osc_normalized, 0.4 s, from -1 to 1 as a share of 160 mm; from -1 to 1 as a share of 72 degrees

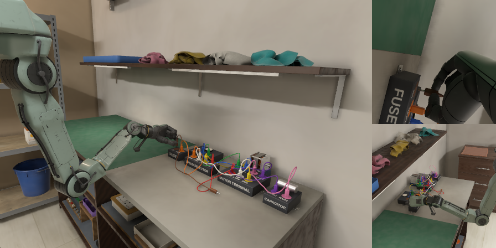R 709 57 78, 62 -68 -38, 77 63 12, 0, tips 22 44 128, 26 69 131, 8 54 75, -14 51 67. Base. Camera -25 -810 468, 65 72 -25, 75 -66 3

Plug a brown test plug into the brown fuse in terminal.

[-0.003, 0.003, -0.039, 0.000, 0.000, 0.000, 1.00, 0.008, -0.006, 0.006, 0.000, 0.000, 0.000, 0.000, 0.000, 0.000, 0.000, 0.000, 0.000, 0.000, 0.000, 0.000]
